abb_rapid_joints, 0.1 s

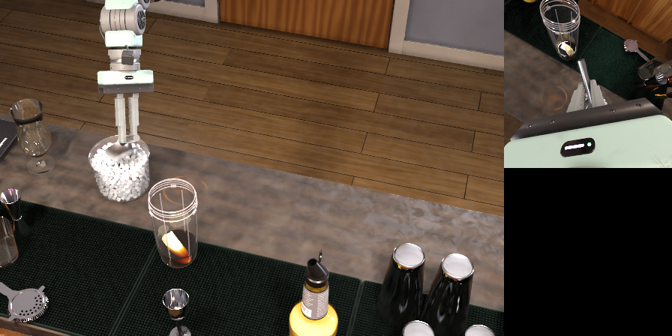R joints 1 10 29 23 67 -28 -40, 743 -150 195, 57 15 -81, 58 -77 26, 14. Torso joints 579. Base. Camera 1928 438 1361, -69 -18 -70, -24 97 -1
MoveAbsJ [0.9,10.1,28.6,22.6,66.7,-28.4,-39.9], vmax, fine, tool0;
g_MoveTo 13.7;
Set_torso [578.8];
Set_base [0.0,0.0,0.0];

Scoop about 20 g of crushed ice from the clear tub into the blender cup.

MoveAbsJ [-6.4,11.5,29.0,21.7,58.0,-31.2,-39.3], vmax, fine, tool0;
g_MoveTo 0.0;
